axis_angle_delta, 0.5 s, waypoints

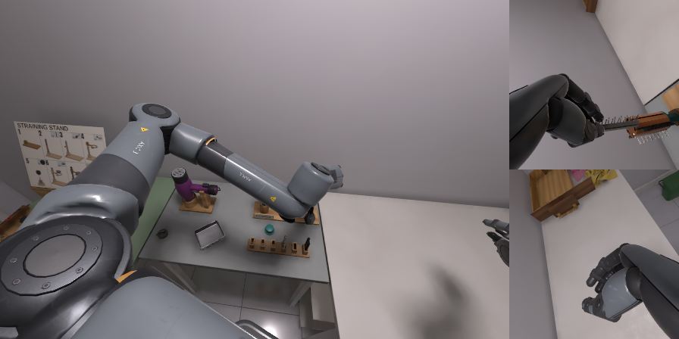R 575 -396 340, 79 31 -54, -8 -81 -58, 17, tips 17 30 124, 25 64 124, 6 63 124, -13 40 66. L 561 31 321, 57 41 -71, -59 81 -1, 1, tips 17 -37 123, 24 -55 125, 6 -55 125, -14 -43 56. Base. Camera 122 36 757, 64 32 -70, 44 -90 0

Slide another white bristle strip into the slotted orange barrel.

right position: 0.1 0.0 0.0; gripper: 1.7; thumb: 0.1 0.0 0.0; index: 0.0 0.0 0.0; middle: 0.0 0.0 0.0; ring: 0.0 0.0 0.0
left position: 4.0 -0.1 -1.1; rotation: 0.03 -0.02 1.00 3.9; gripper: 0.0; thumb: 0.1 -0.8 -0.2; index: 0.0 0.6 -0.2; middle: 0.0 0.4 -0.2; ring: 0.0 0.0 0.0
base: 0.0 0.0 0.0
